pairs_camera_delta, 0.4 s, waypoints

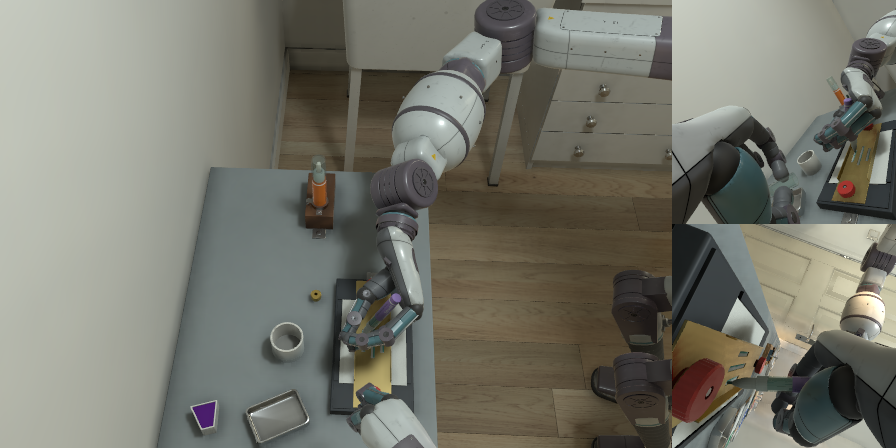R 26 168 1069, -73 66 -17, 65 62 -44, 0, tips 21 51 153, 30 66 155, 6 64 154. L 47 275 944, -29 21 93, 54 84 -2, 0, tips 26 -42 133, 30 -70 135, 9 -56 78. Base. Camera 1054, 0 -59 -81

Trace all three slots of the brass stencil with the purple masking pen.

R: position x=-29 y=+18 z=-9 rotation rx=+5.8 ry=+3.3 rz=-8.5 thumb thumb_x=+1 thumb_y=+3 thumb_z=-1 index index_x=+0 index_y=-2 index_z=+0 middle middle_x=+0 middle_y=+0 middle_z=+0 | L: position x=+0 y=+0 z=+0 grip=-1 thumb thumb_x=+4 thumb_y=-19 thumb_z=-10 index index_x=+0 index_y=+17 index_z=-10 middle middle_x=+0 middle_y=+0 middle_z=+0 | base forward=+0 left=+0 turn_left=+0.0
